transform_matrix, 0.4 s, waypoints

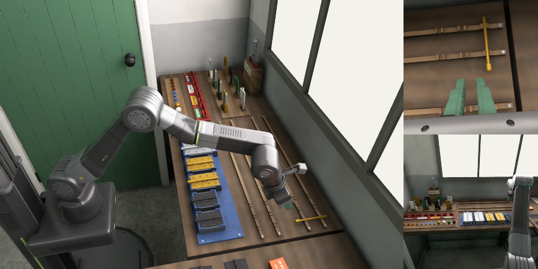R 768 -242 67, 44 0 -90, 0 -100 0, 15. Base. Camera 398 -806 881, 13 76 -64, 98 -18 -2
matrix: 0.897 0.000 0.442 0.768 -0.002 -1.000 0.004 -0.242 0.442 -0.004 -0.897 0.067; gripper: 0.015
base: 0.000 0.000 0.000

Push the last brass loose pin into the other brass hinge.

matrix: 0.896 0.001 0.444 0.791 -0.001 -1.000 0.004 -0.278 0.444 -0.004 -0.896 0.047
